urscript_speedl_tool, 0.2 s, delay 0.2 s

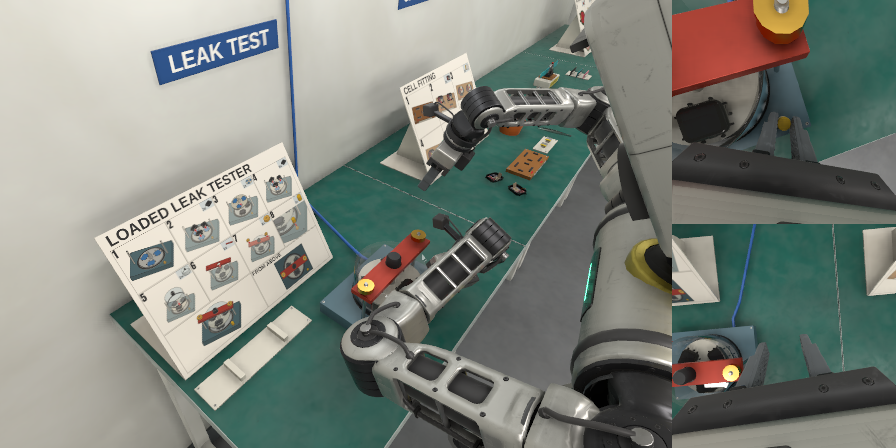R 217 508 775, -27 92 27, 54 -9 84, 44. L 235 655 603, -14 91 39, 94 0 35, 18. Base. Camera 708, 1 64 77, 100 -1 0

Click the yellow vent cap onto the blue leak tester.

speedl(in_tool([0.000, 0.000, 0.000, 0.00, 0.00, 0.00]), a=5) # right
rq_move(153) # right
speedl(in_tool([0.009, -0.002, -0.028, 0.00, 0.00, 0.00]), a=5) # left
rq_move(181) # left
set_base([0.000, 0.000, 0.00])
